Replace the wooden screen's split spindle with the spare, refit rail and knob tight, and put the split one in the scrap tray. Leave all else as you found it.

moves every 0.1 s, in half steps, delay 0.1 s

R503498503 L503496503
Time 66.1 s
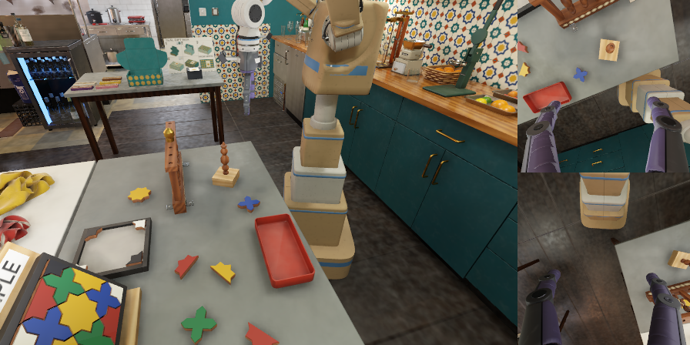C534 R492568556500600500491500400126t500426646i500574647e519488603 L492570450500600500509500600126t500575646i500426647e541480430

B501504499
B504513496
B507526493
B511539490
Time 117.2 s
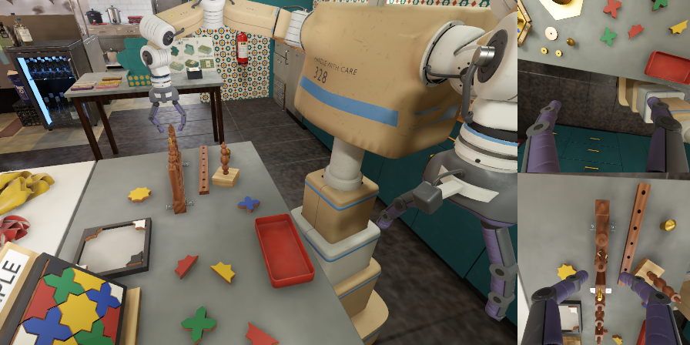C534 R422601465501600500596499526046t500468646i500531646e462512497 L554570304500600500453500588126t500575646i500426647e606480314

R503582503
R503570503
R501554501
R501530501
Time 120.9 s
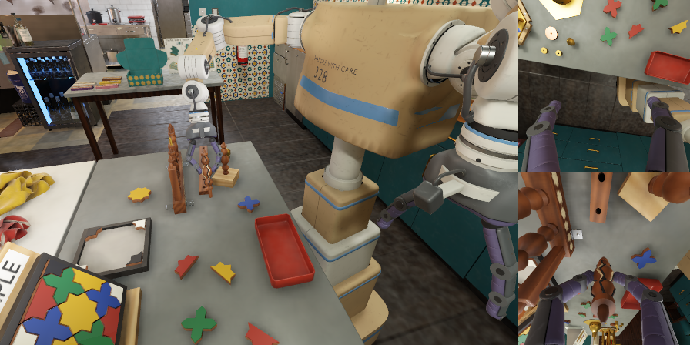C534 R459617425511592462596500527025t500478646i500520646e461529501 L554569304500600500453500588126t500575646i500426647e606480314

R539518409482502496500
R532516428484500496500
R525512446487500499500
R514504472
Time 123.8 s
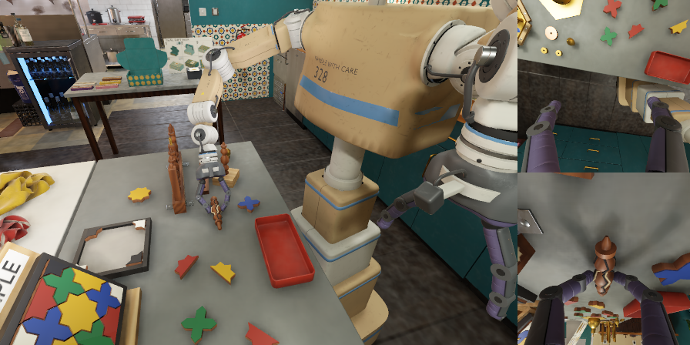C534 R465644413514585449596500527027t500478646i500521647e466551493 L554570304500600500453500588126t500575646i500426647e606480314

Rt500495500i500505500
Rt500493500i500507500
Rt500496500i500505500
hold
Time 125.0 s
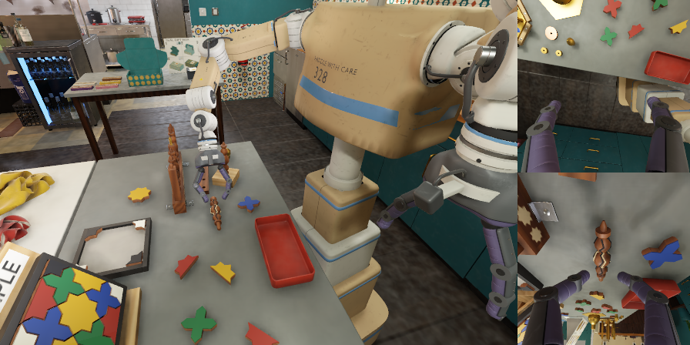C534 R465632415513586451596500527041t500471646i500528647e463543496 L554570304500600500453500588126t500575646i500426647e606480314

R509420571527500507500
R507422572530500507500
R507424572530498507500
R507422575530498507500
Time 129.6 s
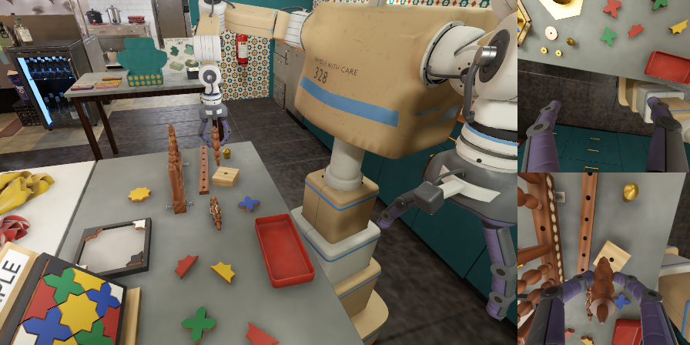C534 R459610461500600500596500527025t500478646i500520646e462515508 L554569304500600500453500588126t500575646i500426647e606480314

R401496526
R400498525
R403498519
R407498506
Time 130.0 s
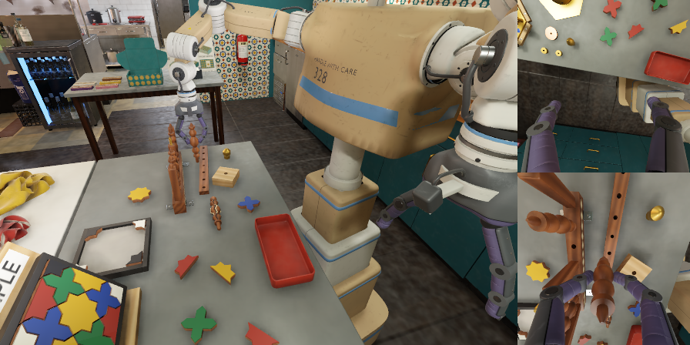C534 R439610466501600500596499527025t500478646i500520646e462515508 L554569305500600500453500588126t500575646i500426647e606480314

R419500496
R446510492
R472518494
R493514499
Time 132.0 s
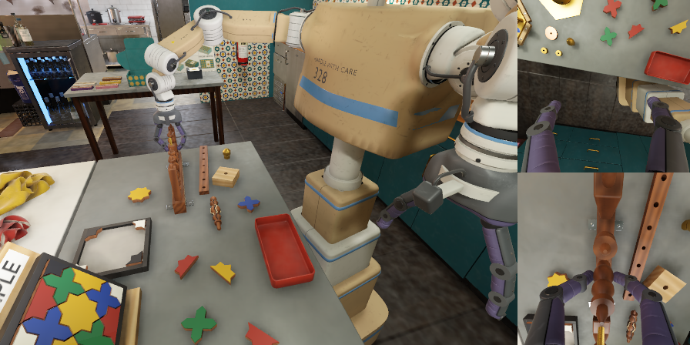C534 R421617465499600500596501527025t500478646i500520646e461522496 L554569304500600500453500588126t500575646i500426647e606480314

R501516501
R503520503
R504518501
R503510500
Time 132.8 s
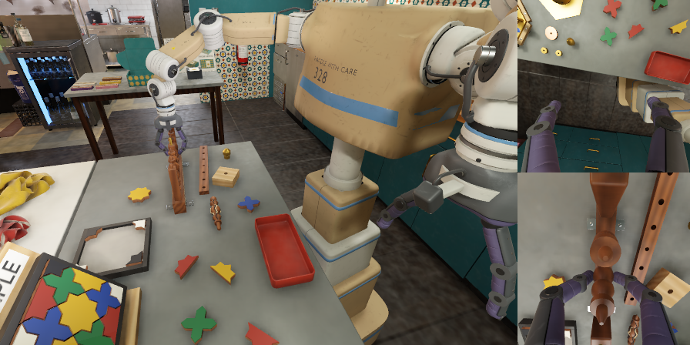C534 R421622465499600500596501527025t500478646i500520646e461525495 L554569304500600500453500588126t500575646i500426647e606480314

Rt500504499i500495499
Rt500499500i500501500
Rt500496500i500503500
Rt500495500i500505500
Rt500490500i500510500
Rt500493500
Rt500496500i500506500
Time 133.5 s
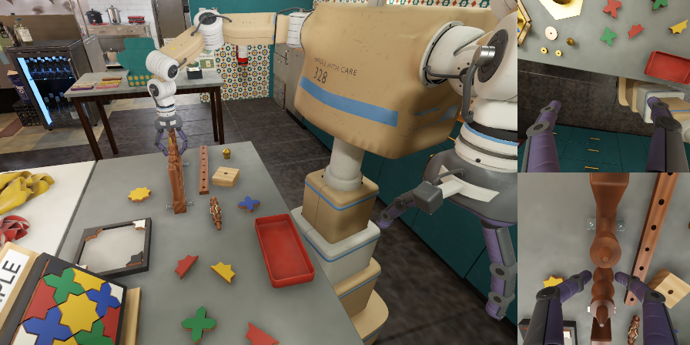C534 R421622465499600500596501527036t500472646i500526647e461525495 L554569304500600500453500588126t500575646i500426647e606480314

Ri500502500
hold
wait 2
R501478501
R501456501
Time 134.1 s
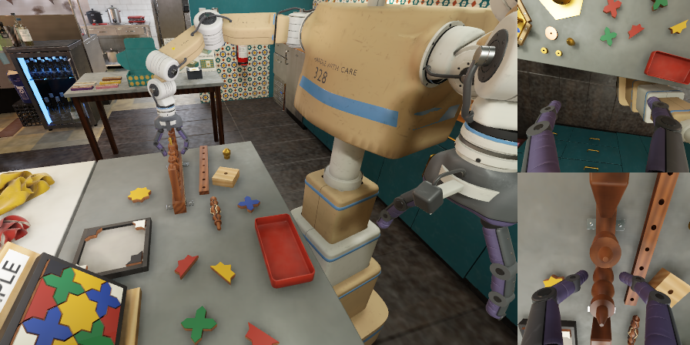C534 R421622465499600500596501527046t500468646i500531647e461525495 L554569304500600500453500588126t500575646i500426647e606480314

R501432501
R506420503
R506412503
R510412507
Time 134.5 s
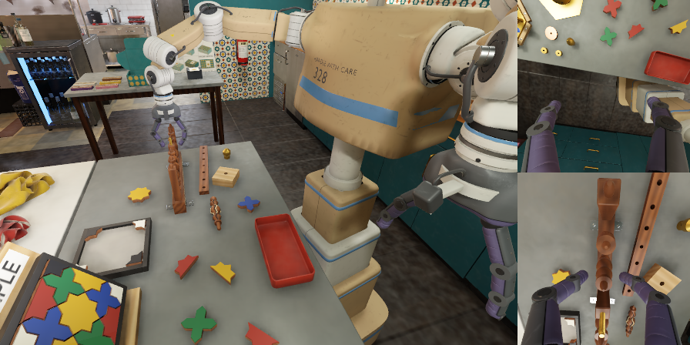C534 R421610465498600500596502527046t500468646i500531647e461518497 L554569305500600500453500588126t500575646i500426647e606480314

R538436524500502497500
R570464544500504497500
R588494556500506497500
R591516556500506497500
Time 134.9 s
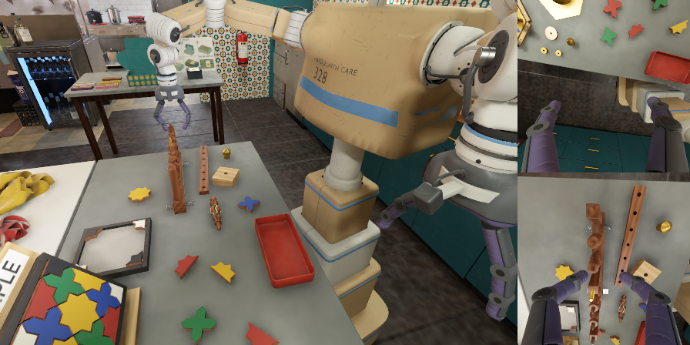C534 R428597469498600500597502526046t500468646i500531647e463510508 L554570304500600500453500588126t500575646i500426647e606480314

R572550544500506497500
R552580529500506497500
R528598517500506497500
R514606508500506497500
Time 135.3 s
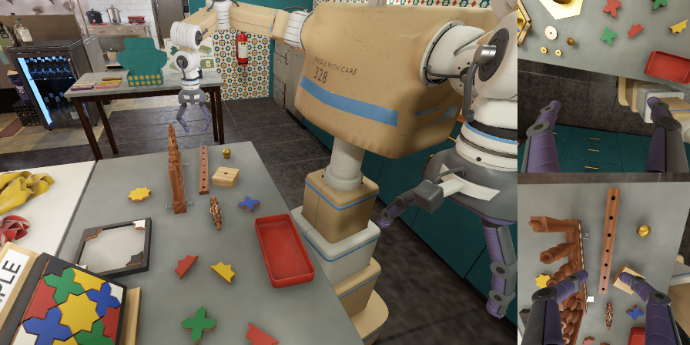C534 R442606478499600500598501522046t500468646i500531647e466515521 L554569305500600500453500588126t500575646i500426647e606480314

R506604503500506500500e487552476
R504594501499504501500e490544473
R504576501499504501500e493538476
R501552501e497536486
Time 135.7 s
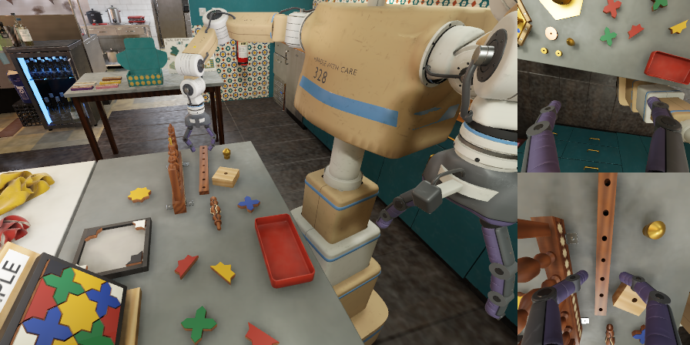C534 R444628479501600500598499518046t500468646i500531647e464526518 L554569305500600500453500588126t500575646i500426647e606480314

R500526500e500520494
R501508501
hold
hold
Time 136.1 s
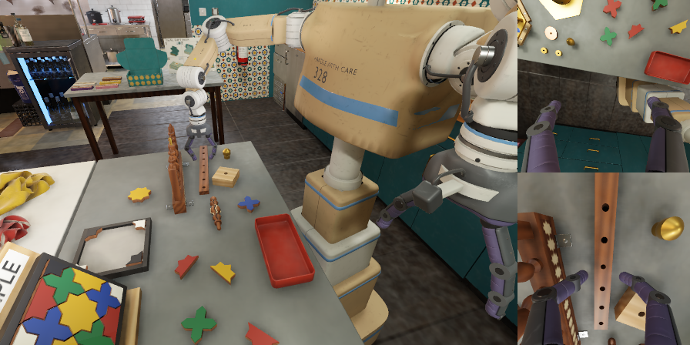C534 R444635479500600500599500517046t500468646i500531647e464530516 L554569305500600500453500588126t500575646i500426647e606480314

R501510501
R501522501
R501532501
R500532500
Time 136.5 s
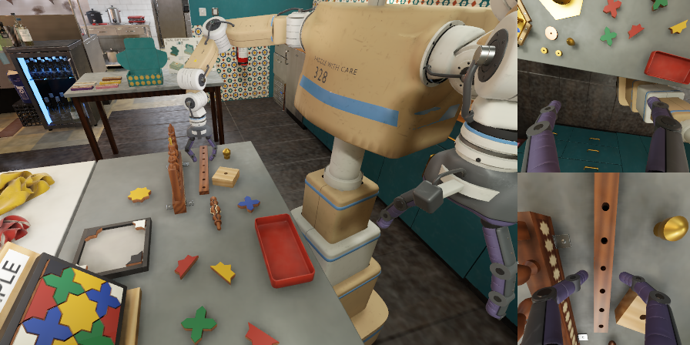C534 R444638479500600500599500517046t500468646i500531647e464532515 L554569305500600500453500588126t500575646i500426647e606480314

R501532501
R501526501
R501514501
hold
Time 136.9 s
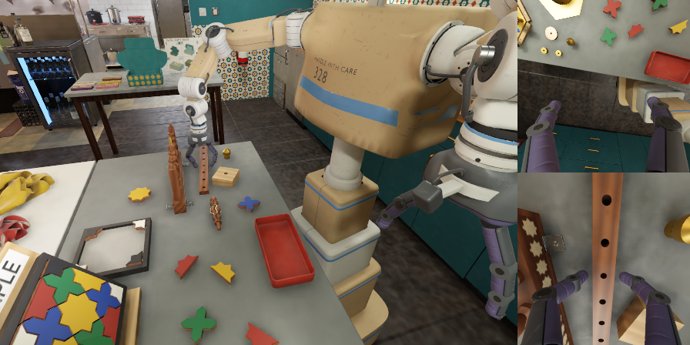C534 R444645479500600500599500517046t500468646i500531647e464536513 L554569305500600500453500588126t500575646i500426647e606480314

hold
hold
R503498500t500505500i500495500
R503498500501498501500
Rt500505500i500495500
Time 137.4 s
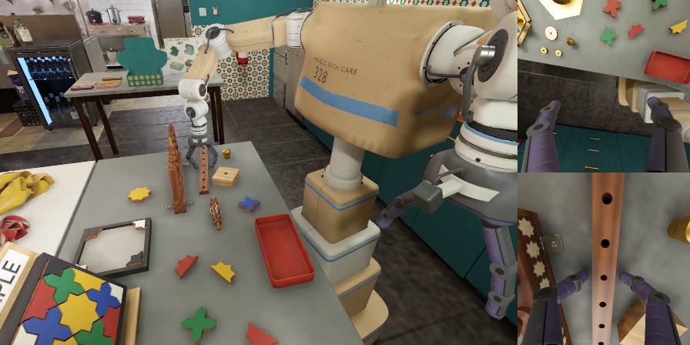C534 R444645479500600500599500517042t500470646i500529647e464536513 L554569305500600500453500588126t500575646i500426647e606480314

Rt500505500i500495500
Rt500505500i500495500
Rt500505500i500495500
Rt500501500i500499500
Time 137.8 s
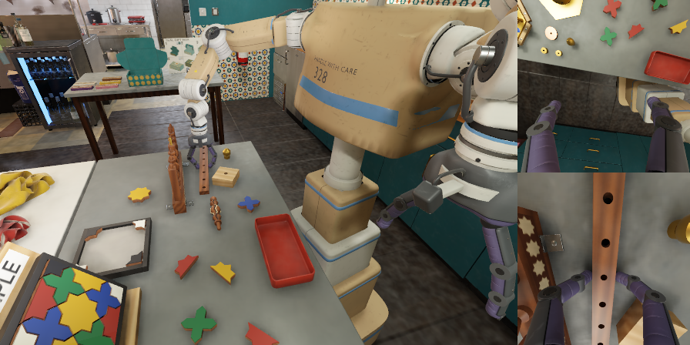C534 R444645479500600500598500518031t500476646i500524647e464536512 L554569305500600500453500588126t500575646i500426647e606480314

Rt500510497i500485495
Rt500520492i500471487
Rt500527488i500461480
R501494501t500526488i500463481
R501478501t500526488i500462481
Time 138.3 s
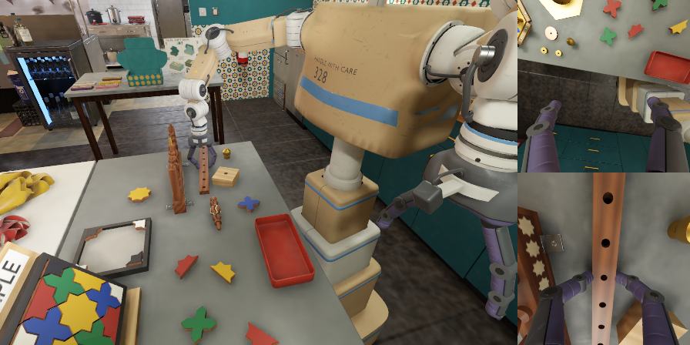C534 R444645479500600500598500518027t500478646i500522646e464537512 L554569305500600500453500588126t500575646i500426647e606480314

R501456501
R500430497
R497408492
R493394487500496500500
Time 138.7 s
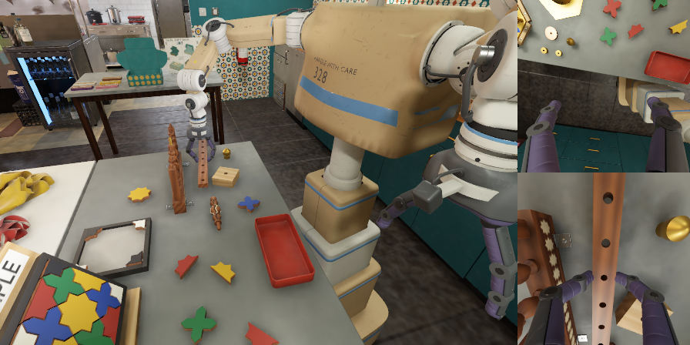C534 R443635478499600500598501518027t500478645i500522646e464532515 L554569305500600500453500588126t500575646i500426647e606480314

R489388483e500438500
R486384480501494499500e499436490
R486384477e500436483
R481390470500494497500
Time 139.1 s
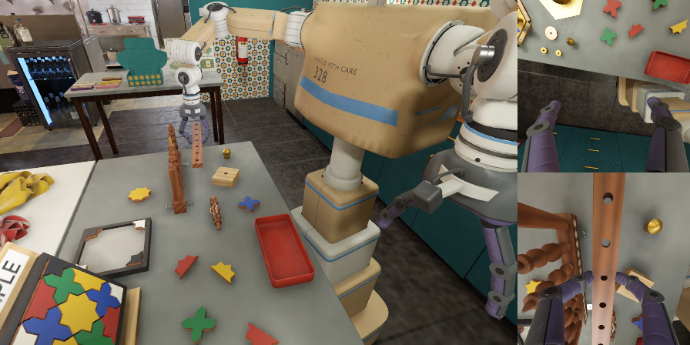C534 R441612475499600500598501521027t500478645i500522646e464520517 L554569305500600500453500588126t500575646i500426647e606480314

R474396461500494497500e498440451
R459416442501494499500e495444422
R447442428501494501500e492462397
R444472425
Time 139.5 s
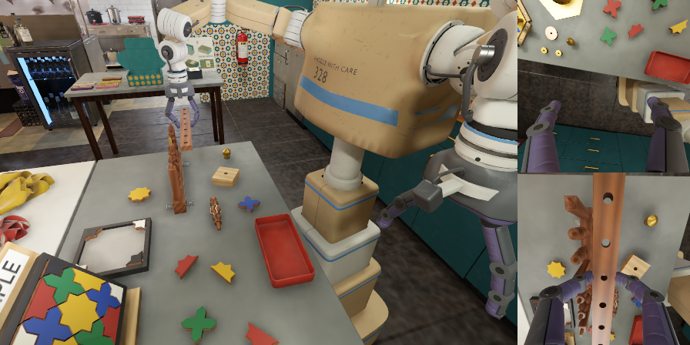C534 R434594465500600500597500525027t500478645i500522646e464507509 L554569305500600500453500588126t500575646i500426647e606480314

R452492432500496500500
R470514459
R489522483
R499518501
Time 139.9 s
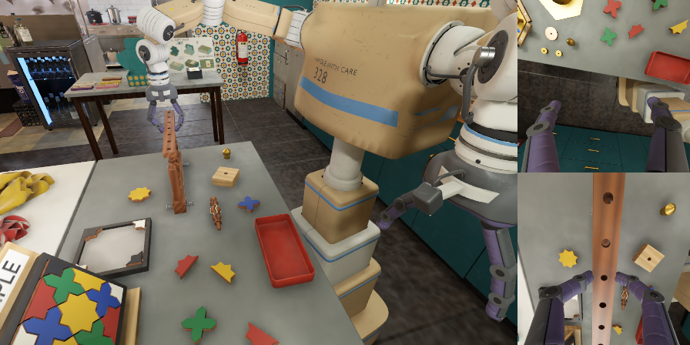C534 R425594453501600501596499527027t500478645i500522646e463507489 L554570304500600500453500588126t500575646i500426647e606480314

hold
hold
hold
R501500501
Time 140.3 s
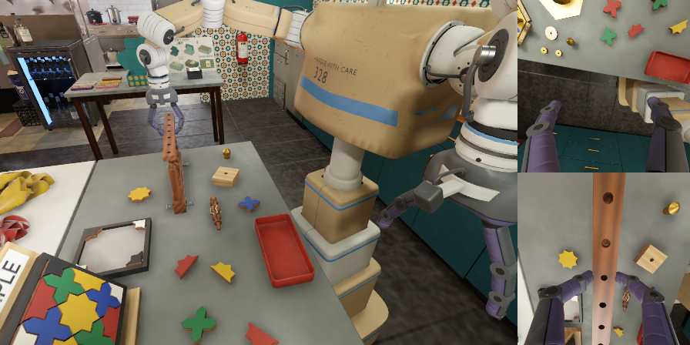C534 R425596453500600500596500527027t500478645i500522646e463509489 L554569305500600500453500588126t500575646i500426647e606480314

R500504503
R500506503501498501500
R500506503
R501508501
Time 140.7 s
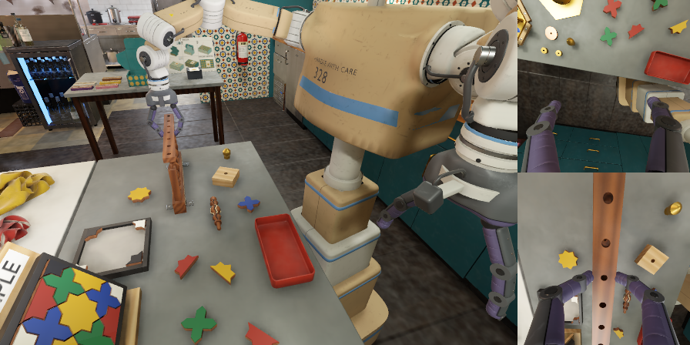C534 R424597453499600501596500528027t500478645i500522646e463509488 L554569304500600500453500588126t500575646i500426647e606480314

R501510501
R503506503
hold
hold
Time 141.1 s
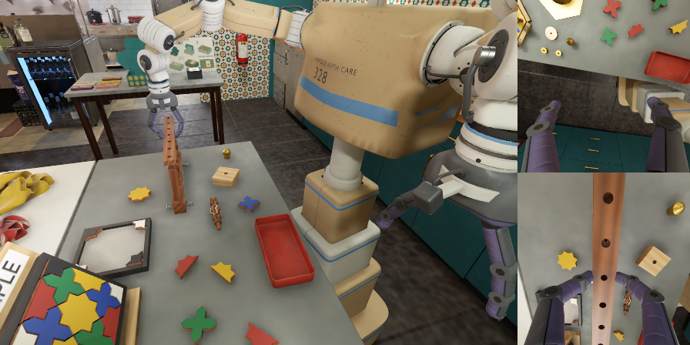C534 R424599453499600501596500528027t500478645i500522646e462511488 L554570304500600500453500588126t500575646i500426647e606480314

hold
hold
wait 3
R503506503
R503514503
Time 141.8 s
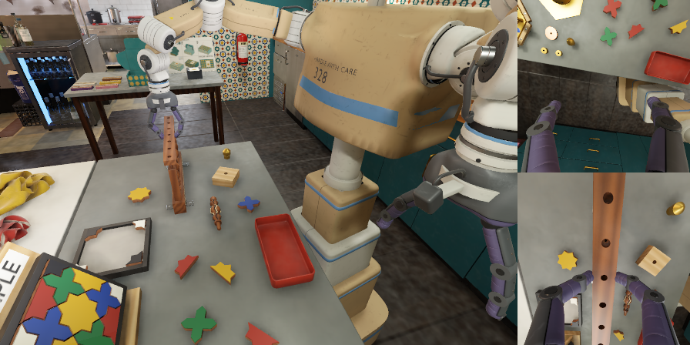C534 R424599453499600501596500528027t500478645i500522646e462511488 L554570304500600500453500588126t500575646i500426647e606480314

R503518503
R503516503
R503516503
R503516503
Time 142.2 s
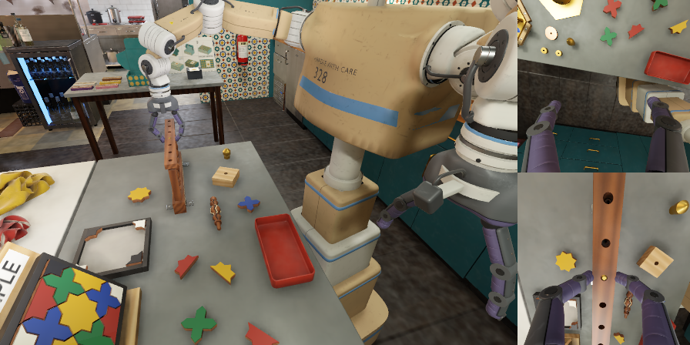C534 R424603453499600501596500528027t500478645i500522646e462513488 L554570304500600500453500588126t500575646i500426647e606480314

R503510503
hold
hold
hold
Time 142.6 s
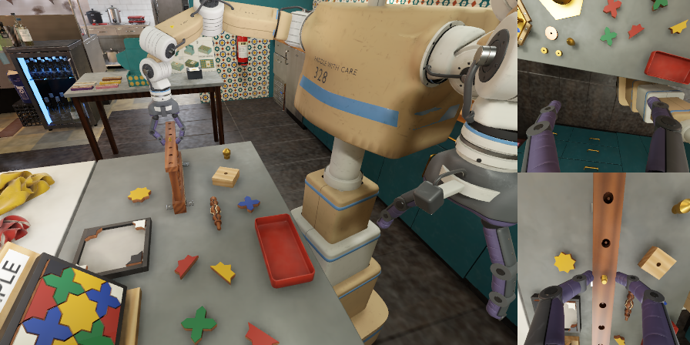C534 R424605453499600501596501528027t500478645i500522646e462514488 L554570304500600500453500588126t500575646i500426647e606480314

Rt500513495i500479493
Rt500499500i500499500
Rt500498500i500502500
Rt500496500i500504500
Rt500493500i500507500
Rt500492500i500508500
Rt500495500i500505500
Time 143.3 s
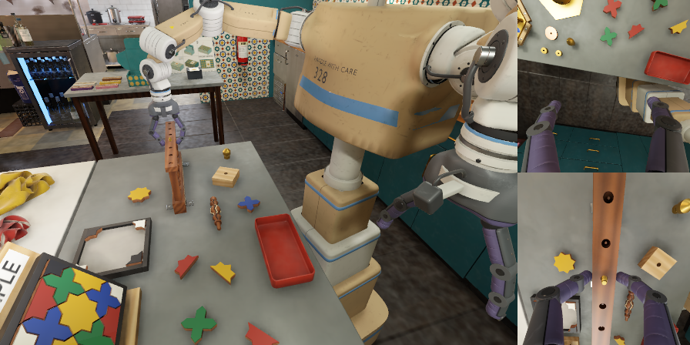C534 R424605453499600501596500528036t500473645i500526646e462514488 L554570304500600500453500588126t500575646i500426647e606480314

hold
hold
hold
R503478503
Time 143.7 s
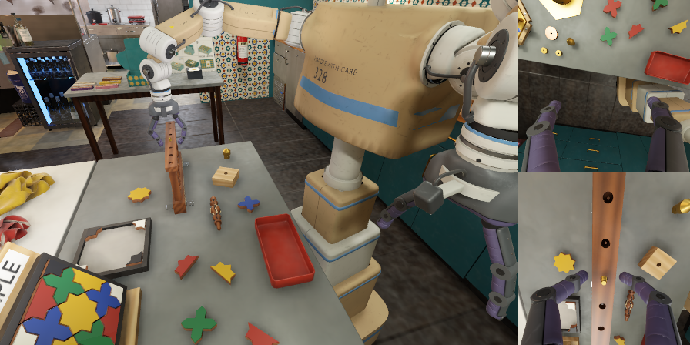C534 R424605453499600501596500528046t500468645i500531646e462514488 L554569304500600500453500588126t500575646i500426647e606480314

R503460506
R516446518500492500500
R531448537500484500500
R548468556499474499500
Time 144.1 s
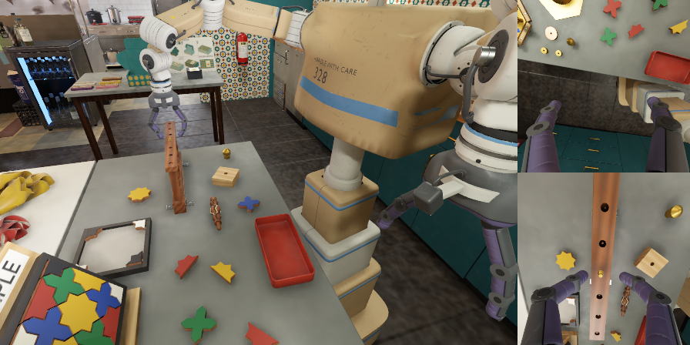C534 R426597455499600501595501531046t500468645i500531646e462510490 L554570304500600500453500588126t500575646i500426647e606480314

R561496572500466497500
R563522576500462497500
R560538573501462499500e512510576
R557548568500462500500e513516566
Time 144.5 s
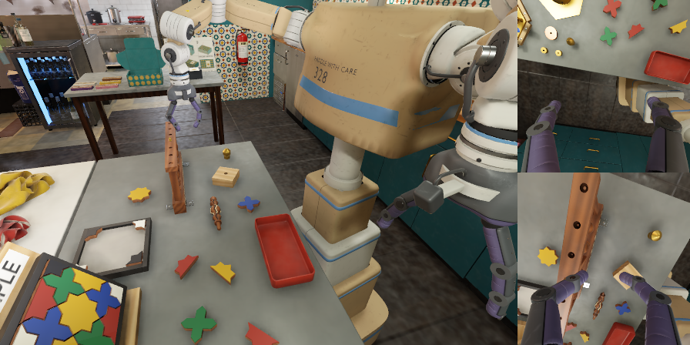C534 R438598469499600500585501553046t500468645i500531646e464507509 L554569305500600500453500588126t500575646i500426647e606480314

R557554562499462499500e514526565
R557558562500462497500e514544562
R555560563500462497500e517548559
R554562565500462500500e523552562
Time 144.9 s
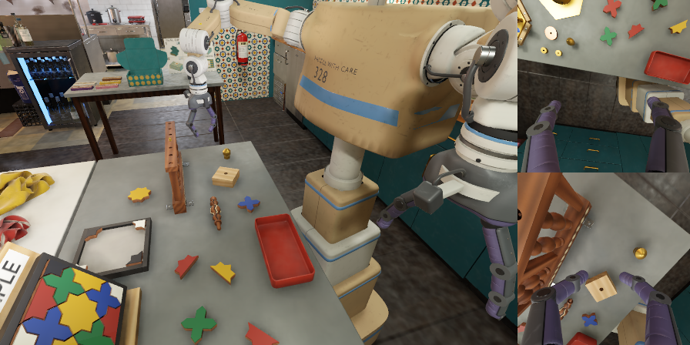C534 R449610482500600500567500574046t500468645i500531646e467513523 L554569305500600500453500588126t500575646i500426647e606480314

R554562562500464500500e527558561
R554562562500464500500e531552556
R553560561500464500500
R544548549499470499500
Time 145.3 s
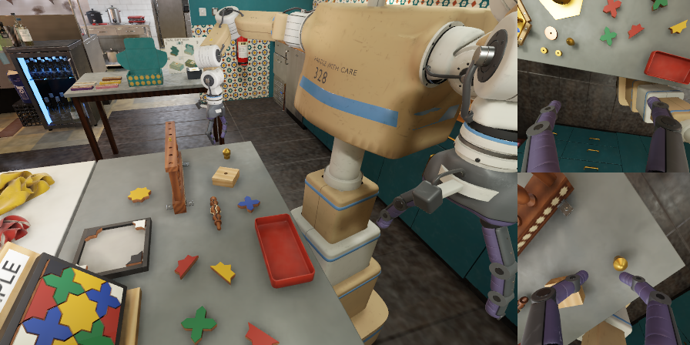C534 R460623495500600500545500589046t500468645i500531646e473524536 L554570305500600500453500588126t500575646i500426647e606481314

R534536539499476499500e527526530
R520520523
hold
hold
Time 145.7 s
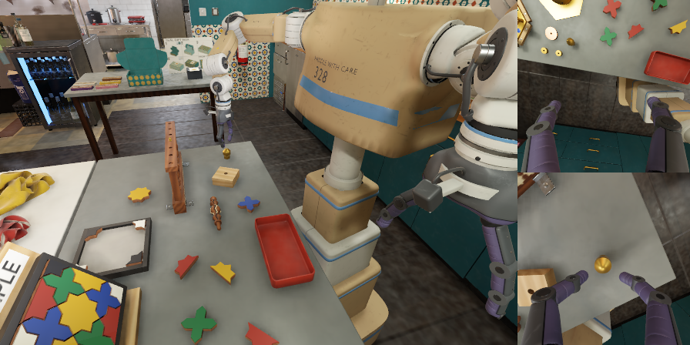C534 R465630501501600500533500594046t500468645i500531646e478529543 L554569305500600500453500588126t500575646i500426647e606480314

hold
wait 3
R501498499
hold
hold
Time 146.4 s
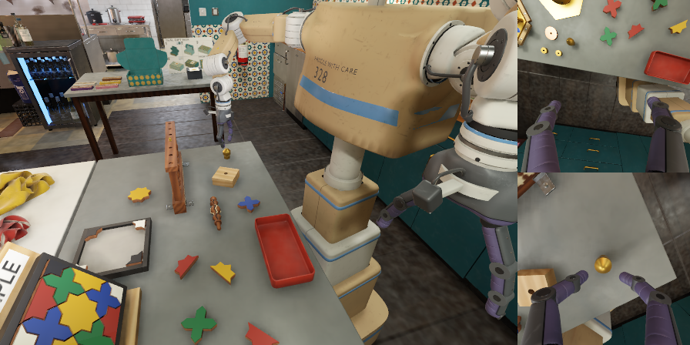C534 R465630501500600500533500594046t500468645i500531646e479529543 L554569305500600500453500588126t500575646i500426647e606480314

hold
R500512500501498501500
R500526500
R501538501
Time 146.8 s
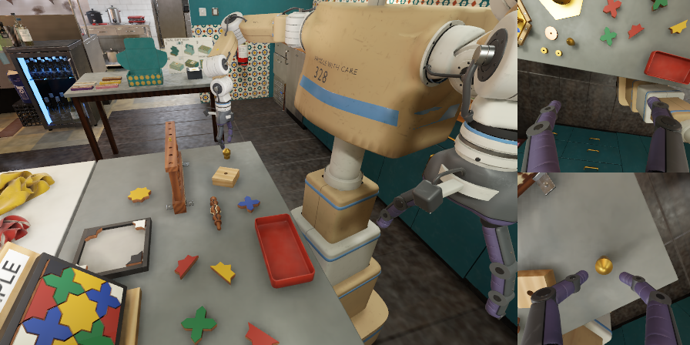C534 R465632501500600500532500595046t500468645i500531646e478529542 L554569305500600500453500588126t500575646i500426647e606480314

R501540501
R501538501
R501530501
R501516501
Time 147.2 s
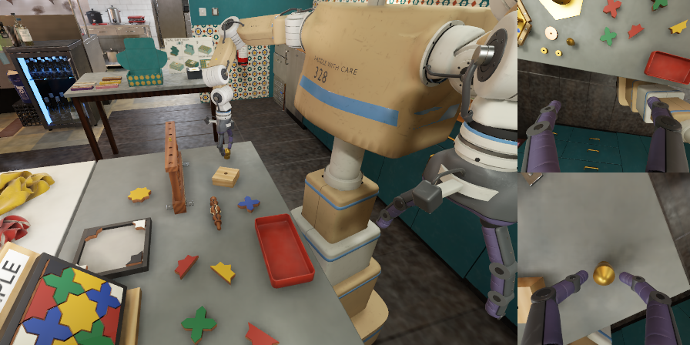C534 R465640501500600501532499595046t500468645i500531646e476533539 L554569305500600500453500588126t500575646i500426647e606480314

R501504501
hold
hold
R503496500499498501500t500504500i500496500
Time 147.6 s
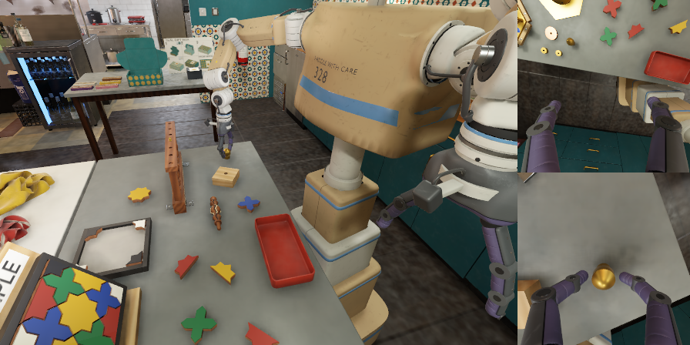C534 R465642501500600500532500595046t500468645i500531646e476534539 L554569305500600500453500588126t500575646i500426647e606480314

hold
R503498500i500496500
R503498500t500504500i500496500
Ri500496500
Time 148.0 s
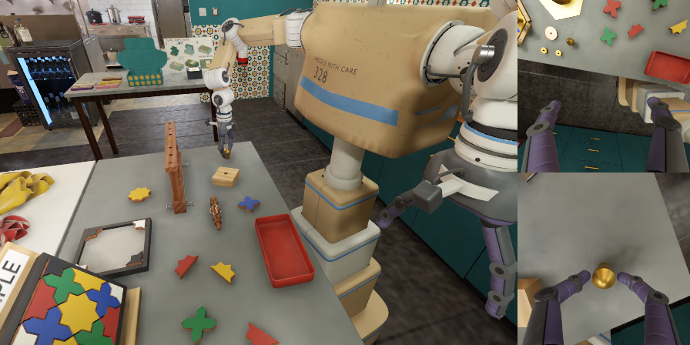C534 R465642501500600500531500595039t500472645i500528646e476534539 L554569305500600500453500588126t500575646i500426647e606480314

Rt500504500i500496500
Rt500504500i500496500
Ri500496500
Ri500495499
Rt500511496i500482493
R501494501t500520492i500470487
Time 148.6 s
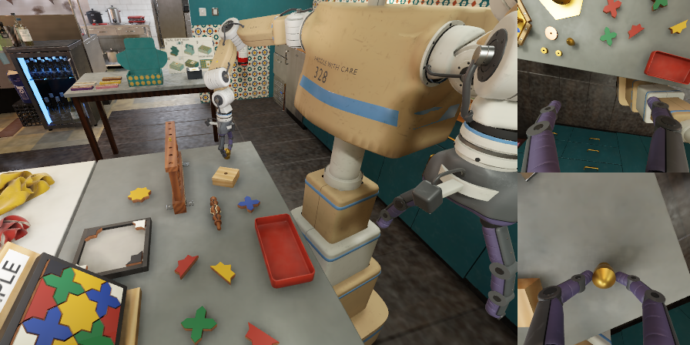C534 R465642501499600500531500595031t500476646i500524647e476534539 L554569305500600500453500588126t500575646i500426647e606480314

R501480501t500523491i500467485
R500460497t500523490
R491438489500494500500
R482422476500484500500
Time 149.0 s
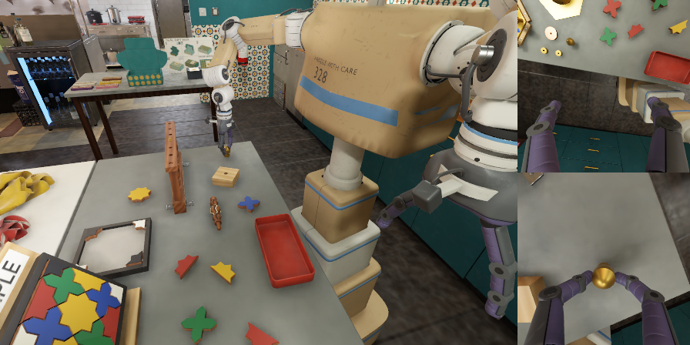C534 R465638501499600500531501595027t500478645i500522646e477532540 L554569305500600500453500588126t500575646i500426647e606480314

R466420458500474500500t500522491
R456426445501466499500
R450432439501464499500e460462444
R450430437501464499500
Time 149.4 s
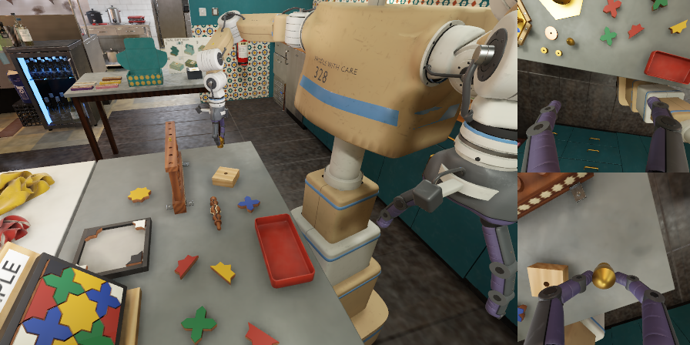C534 R459623493499600499515501599027t500478645i500522646e474527537 L554569305500600500453500588126t500575646i500426647e606480314

R450430437500462500500
R452432441501462501500
R450430439500462500500e476454431
R452432441500464500500e480446424
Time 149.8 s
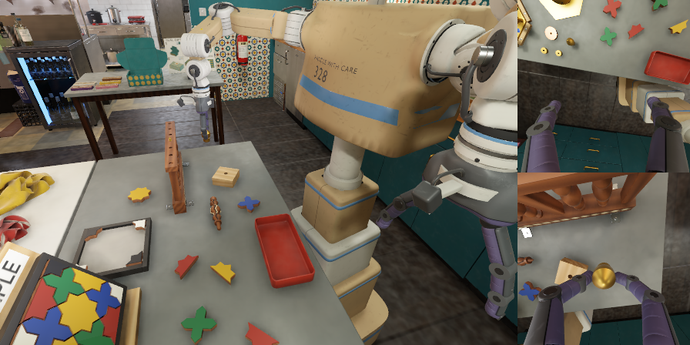C534 R448610480500600500489500599027t500478645i500522646e467519525 L554569305500600500453500588126t500575646i500426647e606480314

R452432441500464500500
R450434439501464501500
R450440439500464500500e494458415
R449444438499464501500e498458405
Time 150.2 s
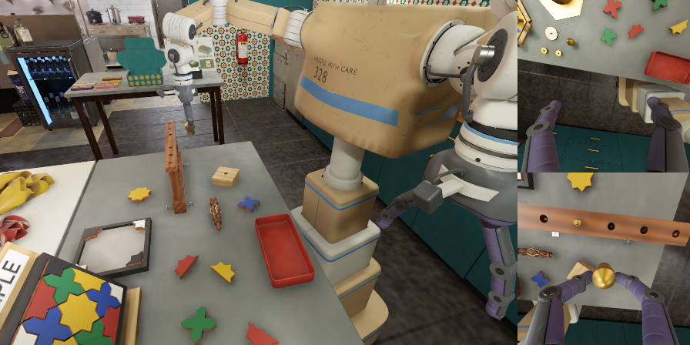C534 R437596468500600500463500593027t500478645i500522646e464509511 L554569305500600500453500588126t500575646i500426647e606480314

R450462439500466503500e501476405
R456484445500470503500e500496407
R470508465
R487522487499492501500
